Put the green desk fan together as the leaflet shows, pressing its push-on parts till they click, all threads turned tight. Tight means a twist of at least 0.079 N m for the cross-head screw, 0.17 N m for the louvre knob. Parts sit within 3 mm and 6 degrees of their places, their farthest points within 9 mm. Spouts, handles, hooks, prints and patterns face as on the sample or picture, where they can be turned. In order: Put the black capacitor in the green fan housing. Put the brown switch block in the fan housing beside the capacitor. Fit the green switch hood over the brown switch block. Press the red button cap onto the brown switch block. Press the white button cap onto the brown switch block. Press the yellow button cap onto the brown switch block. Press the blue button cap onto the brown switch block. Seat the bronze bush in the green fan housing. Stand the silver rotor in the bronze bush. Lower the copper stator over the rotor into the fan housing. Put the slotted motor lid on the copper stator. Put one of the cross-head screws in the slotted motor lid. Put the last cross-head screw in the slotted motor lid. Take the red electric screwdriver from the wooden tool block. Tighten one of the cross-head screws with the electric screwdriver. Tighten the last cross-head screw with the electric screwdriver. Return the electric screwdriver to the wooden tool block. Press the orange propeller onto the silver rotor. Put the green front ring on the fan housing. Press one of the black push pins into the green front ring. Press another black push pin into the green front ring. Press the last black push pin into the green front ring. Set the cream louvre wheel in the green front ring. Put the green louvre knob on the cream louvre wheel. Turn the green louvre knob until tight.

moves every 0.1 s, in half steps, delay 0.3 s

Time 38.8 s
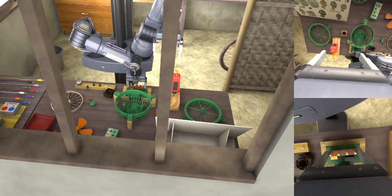C543 R489758551503596526599500490095e419662533 L527674512500600500401500511110e535611590

R498510502
R498508502
R498508502
R498508500
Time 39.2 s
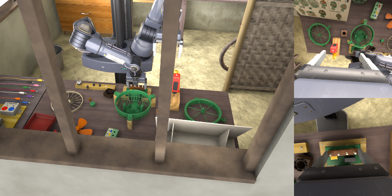C543 R489760551503597526599500490095e419664533 L527674512500600500401500511110e535611590

R498510500
R498498502
hold
hold
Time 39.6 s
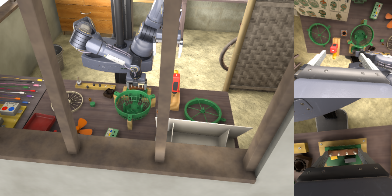C543 R489761551503597526599500490095e420664533 L527674512500600500401500511110e535611589

hold
hold
hold
R498500500500500500510
hold
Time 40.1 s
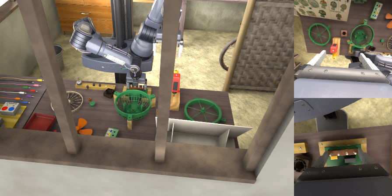C543 R489761551503597526599500490095e420664533 L527674512500600500401500511110e535611589

hold
R498498502
R498490502
R498478502
R498460502 L494502499500500500470
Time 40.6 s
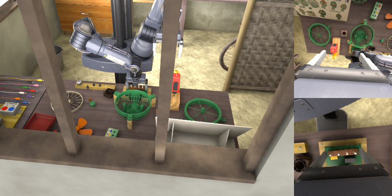C543 R489761551503596526599500490105e420664533 L527674512500600500401500511110e535611590

R498440502 L485508495
R491432498498504500500 L468520486500502500500
R477438487498510500500 L450536476500504500500
R459452472498518500460 L436548467498506498500
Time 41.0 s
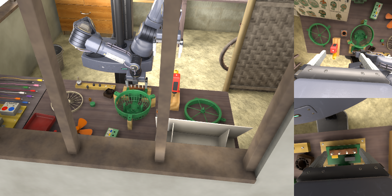C543 R489756551503597526599500490105e419661533 L527675511500600500401500511110e535611589

R439468456496528501460 L426556460498506498500
R427484446494534501460 L422558459500506500500
R422496443494536501460 L422560459
R425502444496536501460 L422558461498504500500
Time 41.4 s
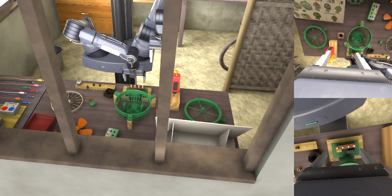C543 R484743547504597524598500482105e411653536 L518682506500600500401500514080e533612582

R423506445497536503468 L422558461498506500500
R422506443495536503500e442496514 L422558459498506500500
R422508441495536503500 L421560457498506500500
R422508443495536503500 L422560459500506500500
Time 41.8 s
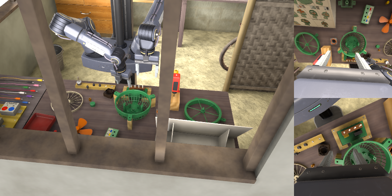C543 R468742535509598519590500457065e395647540 L501696496500600500401500517080e528616567

R422508443495536505500 L424562461500506500500
R422508443497536505500 L429566462498504500500
R424508442497536505500 L433570463498504502500
R422508443497538505500 L438578466498504502500
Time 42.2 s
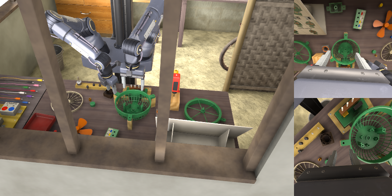C543 R452744522512598513575500434040e384646544 L484709487501600500402501522080e519622552

R423508445497536505500 L442584469498504500500
R423508445497536505500 L451588474498504500500
R422508443497536505500 L461594480500504500500
R425508444497536507500 L475592487
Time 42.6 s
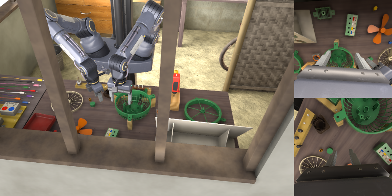C543 R435746509511599507554500416040e376646547 L469725479500600500403500525080e508633539

R425508444497536507500 L486590493
R423508445497536507500 L495572497
R420508443499536506500 L500550500
R425508444499536504500 L500524502
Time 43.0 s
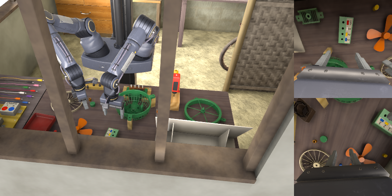C543 R418748497509600503529500404040e372647548 L460745474501600501404500527080e499646529

R423510445499536504500
R423512447499536506500 L500500502
R425514446499534506500
R435518453499532506500
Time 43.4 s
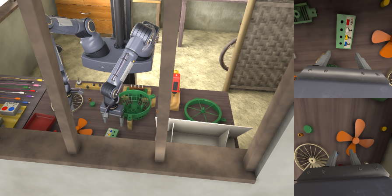C543 R401750484505600500502500400040e370652546 L460757473500600500404500527080e497653526

R447524464501524504500
R466526476501516504500
R486528491498508502500e499534488
R500518498
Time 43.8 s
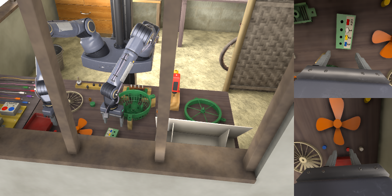C543 R384754472502600500477500403040e370660542 L460757473500600500404500527080e496653526

R500508502
hold
hold
hold
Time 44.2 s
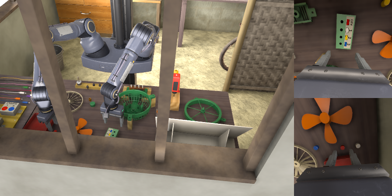C543 R380759469500600500469500405040e370667540 L460757473500600500404500527080e497653526

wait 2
R505496503 L503498503
hold
R502498502
L501498504
hold
